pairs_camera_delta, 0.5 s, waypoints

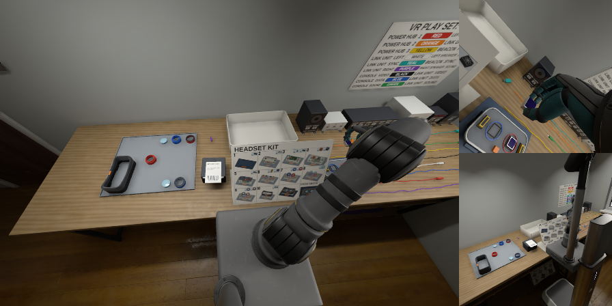R 517 -48 685, 0 57 82, -11 -82 56, 19, tips 13 22 104, 18 54 105, 3 54 105. Base. Head -5 55. Camera 1539, 0 -57 -82

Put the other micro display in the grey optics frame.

position x=+20 y=+102 z=+100 rotation rx=-0.5 ry=-0.4 rz=-0.4 grip=-14 thumb thumb_x=+2 thumb_y=+15 thumb_z=-4 index index_x=+0 index_y=-10 index_z=-3 middle middle_x=+0 middle_y=-4 middle_z=-1 | base forward=+0 left=+0 turn_left=+0.0
